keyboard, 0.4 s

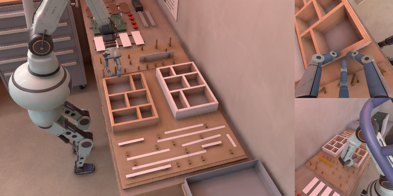R -174 1010 1158, 16 81 -57, -65 52 56, 18, tips 0 -20 148, 12 10 146, -14 8 147. Base. Camera 1079, 0 72 70, 100 0 0

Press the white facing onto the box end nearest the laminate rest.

> d3 r7 w3 i2 e10 l7 x7 thumb 0 2 -1 index 2 0 1 middle -1 1 0
